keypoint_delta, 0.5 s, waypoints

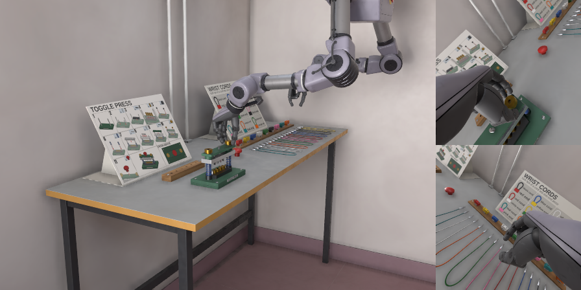R 377 313 2209, -3 99 -13, -97 0 25, 13, tips 15 27 125, 22 67 126, 5 43 74, -11 40 66, -27 38 59. L 37 367 1639, 2 100 0, 60 -1 -80, 35, tips 15 -22 124, 23 -72 125, 5 -71 125, -11 -40 64, -27 -38 57. Base. Camera 496, 0 23 97, 100 0 0

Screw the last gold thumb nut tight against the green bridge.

R500500500496500502505500500t500500500i500500500m500500500r500500500l500500500 L500499499522501558472501445t500500500i500500500m500500500r500500502l500501503 B500500500
